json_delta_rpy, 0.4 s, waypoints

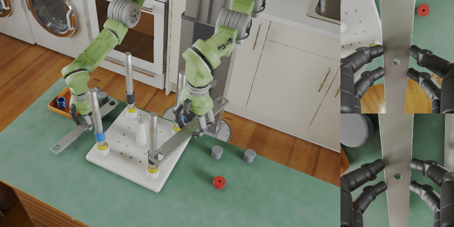R 593 -237 43, 0 0 -100, 19 98 0, 32, tips 18 -23 146, 18 25 146, -18 25 146, -18 -23 146. L 623 212 304, 1 0 -100, 26 97 0, 32, tips 19 22 146, 18 -26 146, -18 -26 146, -18 22 146. Base. Camera 1264 419 1081, -62 -27 -74, -44 90 4

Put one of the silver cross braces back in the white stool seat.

{"right": {"position": {"x": 0.2, "y": -0.1, "z": 0.5}, "grip": 0.14, "thumb": {"thumb_x": 0.0, "thumb_y": 17.7, "thumb_z": -6.5}, "index": {"index_x": 0.0, "index_y": -25.8, "index_z": -9.6}, "middle": {"middle_x": 0.0, "middle_y": -25.9, "middle_z": -9.6}, "ring": {"ring_x": 0.0, "ring_y": 26.7, "ring_z": -10.5}}, "left": {"position": {"x": -5.9, "y": -84.7, "z": 86.4}, "rotation": {"roll": -0.1, "pitch": 0.5, "yaw": -13.8}, "grip": 0.13, "thumb": {"thumb_x": -0.1, "thumb_y": -19.2, "thumb_z": -7.8}, "index": {"index_x": 0.0, "index_y": 28.3, "index_z": -10.8}, "middle": {"middle_x": 0.0, "middle_y": 28.0, "middle_z": -10.7}, "ring": {"ring_x": 0.0, "ring_y": -24.4, "ring_z": -9.6}}, "base": {"forward": -0.1, "left": 0.0, "turn_left": 0.0}}
